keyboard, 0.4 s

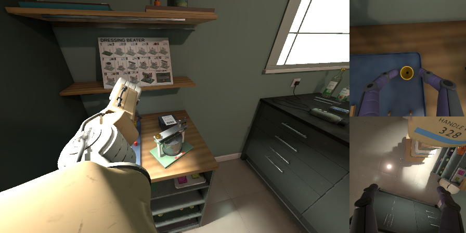R 309 141 -152, 0 100 0, -49 0 87, 126, tips 0 -74 146, 0 74 147. L -296 505 771, -11 87 48, 98 1 21, 43, tips 0 30 146, 0 -29 147. Base. Head 61 31. Camera 566, 0 52 85, 100 0 0

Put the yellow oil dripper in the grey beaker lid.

L> a1 f14
